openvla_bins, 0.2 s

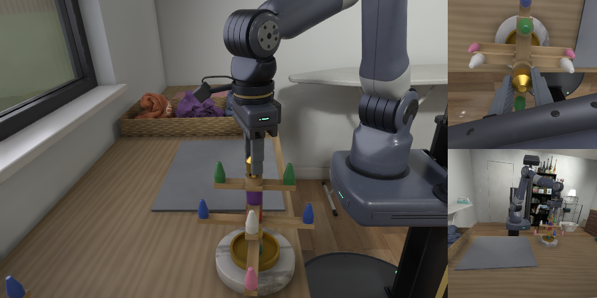R 55 26 561, 5 90 44, -21 -42 88, 27. Camera 524, -5 -90 -44

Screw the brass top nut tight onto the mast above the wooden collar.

128 131 129 128 128 128 38
